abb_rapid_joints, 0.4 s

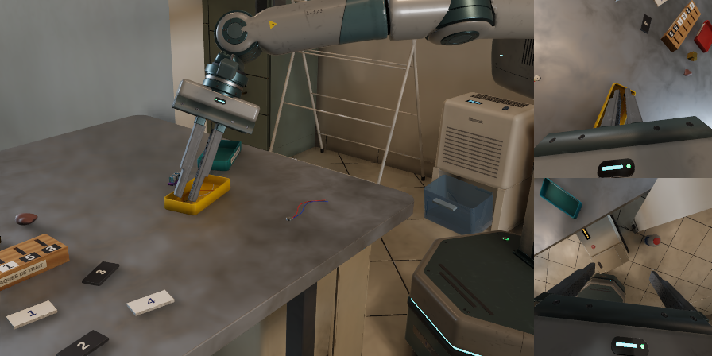R joints 109 28 -94 81 105 -97 54, 672 -161 182, 0 0 -100, 0 -100 0, 128. L joints 97 11 -120 36 94 -63 113, 927 272 29, 40 25 -88, 92 -14 38, 12. Torso joints 460. Camera 1034 1140 414, -24 -89 -38, -96 26 1
T_ROB_R: MoveAbsJ [108.5,27.8,-93.8,81.1,105.3,-97.2,53.7], vmax, fine, tool0;
T_ROB_R: g_MoveTo 128.0;
T_ROB_L: MoveAbsJ [97.2,11.1,-120.5,35.5,93.6,-63.1,112.7], vmax, fine, tool0;
T_ROB_L: g_MoveTo 12.0;
Set_torso [460.2];

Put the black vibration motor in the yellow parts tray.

T_ROB_R: MoveAbsJ [108.5,27.8,-93.8,81.2,105.3,-97.2,53.7], vmax, fine, tool0;
T_ROB_L: MoveAbsJ [102.5,13.3,-122.2,41.5,95.3,-65.2,114.4], vmax, fine, tool0;
T_ROB_L: g_MoveTo 40.0;
